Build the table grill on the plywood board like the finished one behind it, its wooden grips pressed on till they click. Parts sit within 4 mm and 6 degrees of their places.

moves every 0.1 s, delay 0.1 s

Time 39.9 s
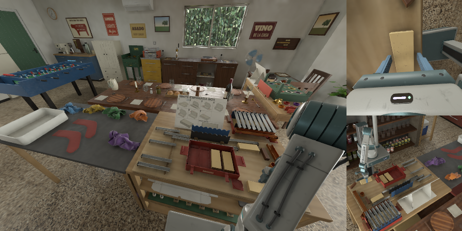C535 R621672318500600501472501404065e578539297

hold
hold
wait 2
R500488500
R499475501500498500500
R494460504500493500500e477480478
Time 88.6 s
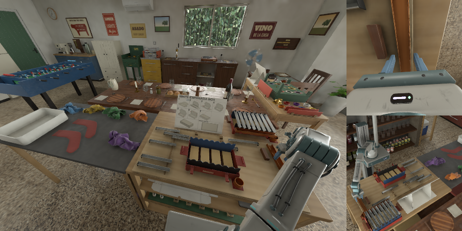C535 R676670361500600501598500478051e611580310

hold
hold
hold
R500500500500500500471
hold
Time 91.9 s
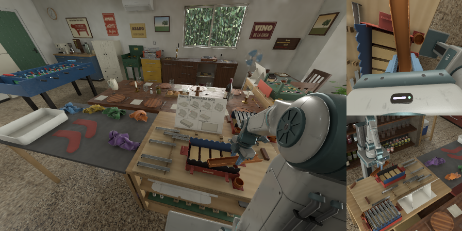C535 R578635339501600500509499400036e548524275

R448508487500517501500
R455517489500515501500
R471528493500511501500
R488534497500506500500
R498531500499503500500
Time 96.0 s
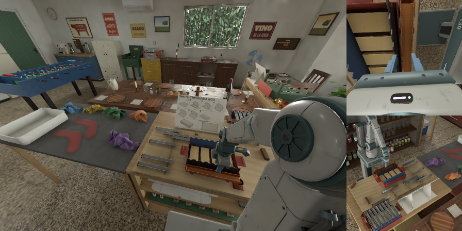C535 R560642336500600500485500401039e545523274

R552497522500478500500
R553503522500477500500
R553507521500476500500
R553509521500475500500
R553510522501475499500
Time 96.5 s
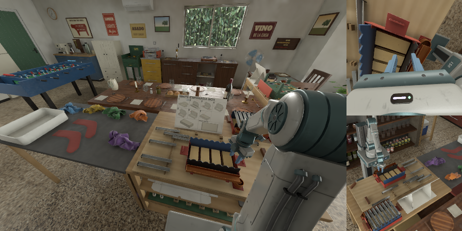C535 R587641346500600499525500403039e552527285

R553509522501476499500
R553509521501476500500
R553509521501475500500
R553510521501475500500e538523519
R552509521500476499500e538525517
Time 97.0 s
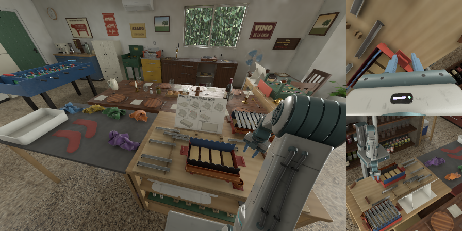C535 R615646357500600500564500423039e568536299

R553509522500476499500
R552509522501476500500
R553510521501476500500
R553510521501476500500
R550510520501480499500
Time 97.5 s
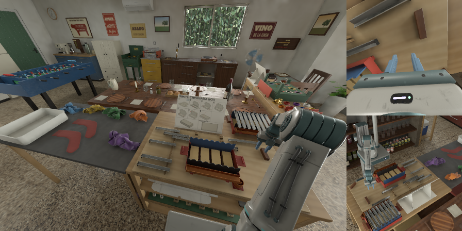C535 R642651368499600500590500457039e589552307

R545510519501485499500
R536511515501490499500
R525512511500495500500
R513510505500498500500
R505505502
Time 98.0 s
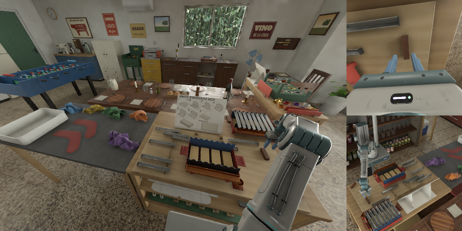C535 R661657375499600500597501477039e603572314

hold
hold
R500501500
R500513500500500499500
R500527500501500498500
R500534500
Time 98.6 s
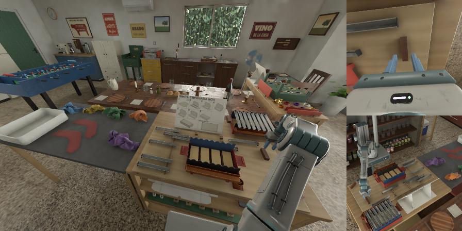C535 R662659375500600500597500477039e604574315

R500531500
R500525499
R500517500
R500508500
hold
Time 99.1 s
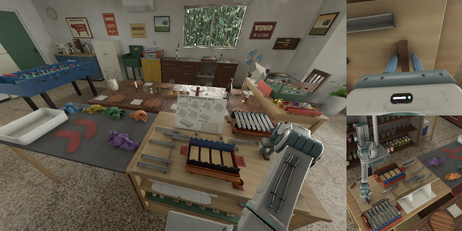C535 R662674375501600501597499477039e606580316

hold
R500499500500500500471
hold
R500500500
hold
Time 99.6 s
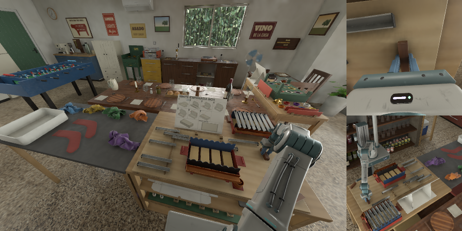C535 R662674375501600501597499477023e606580316

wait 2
R496492498
R490483496
R478476491
R466476487
R458476484499500500500
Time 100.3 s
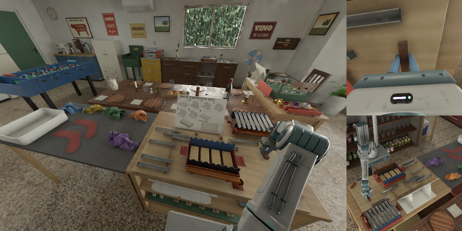C535 R656667373501600501597499477023e603573314

R454478482
R453480481
R453481481
R453482481
R453482481
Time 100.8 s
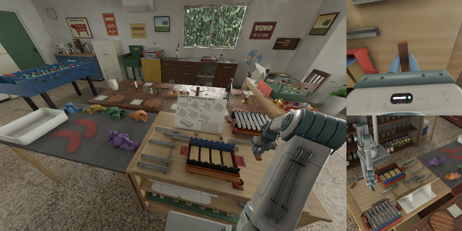C535 R632657364502600501597498477023e588551306

R453483481
R455484482
R460487484
R467490486
R478499491
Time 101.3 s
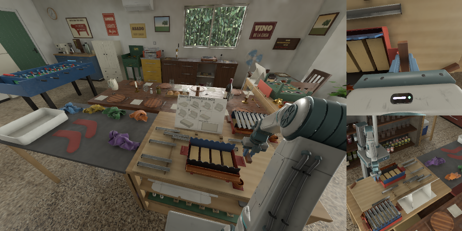C535 R609649355502600501597499477023e573537297

R488507495
hold
hold
R500500500
hold
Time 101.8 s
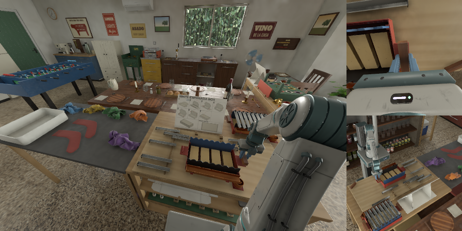C535 R605650353501600501597499477023e570535295

hold
hold
R500500499
R500502499502500499500
R500504498504500499500
R500504498
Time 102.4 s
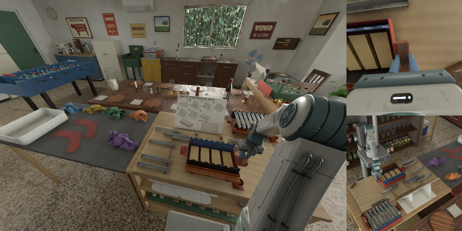C535 R604651353502600502597499477023e570535295

R500504499
R501502500
R502502500
R503502500
R504502500
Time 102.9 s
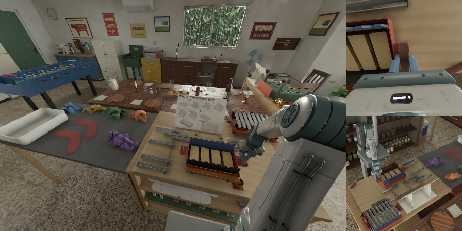C535 R605652352502600504597499477023e570535294

R502502501
R501501501
R501501502499500500500
R500501503498500500500
R500501502497500500500
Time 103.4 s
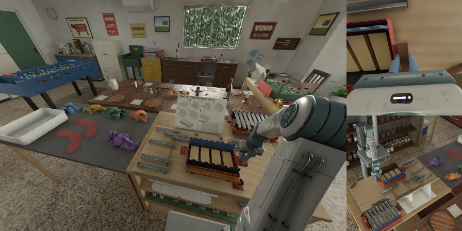C535 R605653353501600503597499477023e571535295

R500503501498500500500
R500504500
R500505500
R500503500500500500500
hold
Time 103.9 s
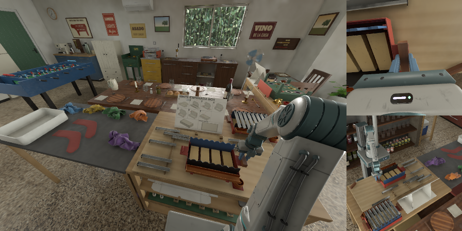C535 R605655353501600500597499477023e571536297

hold
R500503500
R500507500
R500508500
R500510500
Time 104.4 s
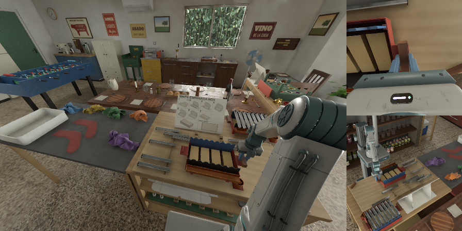C535 R605655353501600500597499477023e572537298

R501511501
R501513501
hold
hold
R500507500
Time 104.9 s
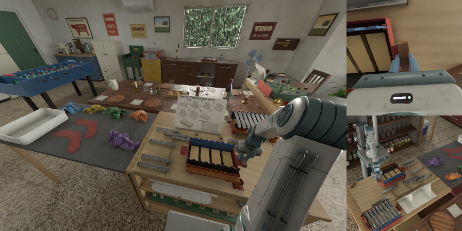C535 R605656353501600500597499477024e572537299

R500502500
R500499500
R500498500
R500497501
hold
hold
R500500500500500500500
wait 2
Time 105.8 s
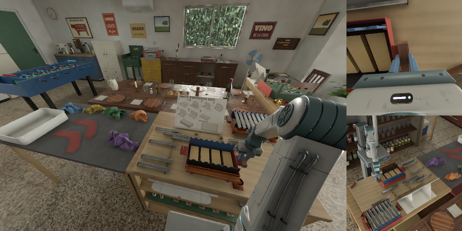C535 R605656353501600500597499477023e572537298

hold
R500500500500500500511
hold
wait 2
R500497500
R500491500
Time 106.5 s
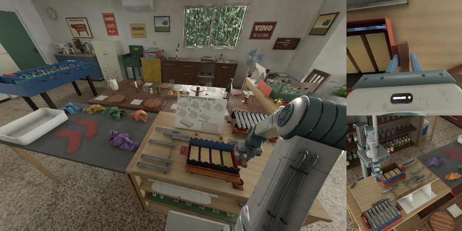C535 R605656353501600500597499477034e572537298

R500484500
R500480500499500500500
R506479496499502500500
R518482485500506500500
R531489474500512501500
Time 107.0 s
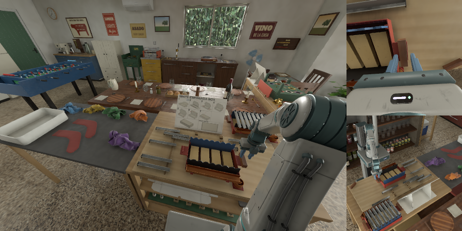C535 R607647352502600500597498475034e569534294

R540497467500520501500
R543505464500525500505
R544508463500527500500
R544509463500528500500
R544510463499528500500
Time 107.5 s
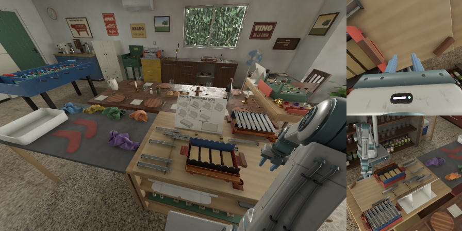C535 R627647334500600500580500440039e574534289

R544510463499528499500
R544511463500528499500
R542511464500527500500
R539510467500523500500
R533511472500518500500
